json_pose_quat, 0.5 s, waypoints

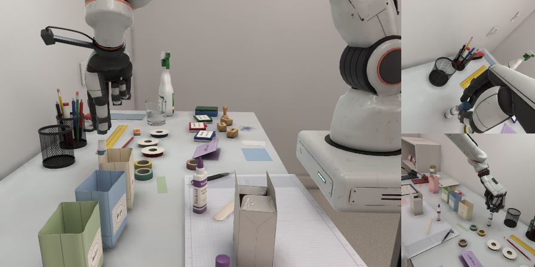R 674 -43 129, 0 0 -100, 37 -93 0, 15, tips 22 46 176, 34 84 178, 9 81 178, -14 60 80, -31 59 73. Camera 419 728 340, 2 -96 -29, -100 -3 1
{"arm": {"position": [0.674, -0.043, 0.129], "rotation": [0.002, -0.982, -0.190, 0.001], "gripper": 0.015, "thumb": [0.022, 0.046, 0.176], "index": [0.034, 0.084, 0.178], "middle": [0.009, 0.081, 0.178], "ring": [-0.014, 0.060, 0.080], "little": [-0.031, 0.059, 0.073]}}

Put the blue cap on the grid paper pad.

{"arm": {"position": [0.604, -0.015, 0.139], "gripper": 0.001, "thumb": [0.022, 0.054, 0.174], "index": [0.033, 0.081, 0.177], "middle": [0.009, 0.078, 0.176], "little": [-0.030, 0.059, 0.073]}}
